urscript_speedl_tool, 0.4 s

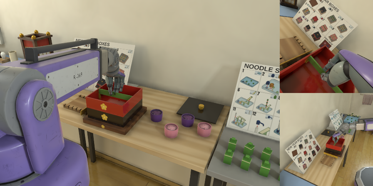R -132 487 977, -8 100 -3, 19 4 98, 0, tips 15 40 122, 20 55 121, 3 51 122, -12 48 118, -28 52 106. Base. Camera 619, 0 45 89, 100 0 0

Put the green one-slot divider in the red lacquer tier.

speedl(in_tool([-0.002, 0.006, 0.005, 0.00, 0.00, 0.00]), a=5)
rq_move(255)
set_thumb([0.000, 0.000, 0.000])
set_index([0.000, 0.000, 0.000])
set_middle([0.000, 0.000, 0.000])
set_ring([0.000, 0.000, 0.000])
set_little([0.000, 0.000, 0.000])
set_base([0.000, 0.000, 0.000])
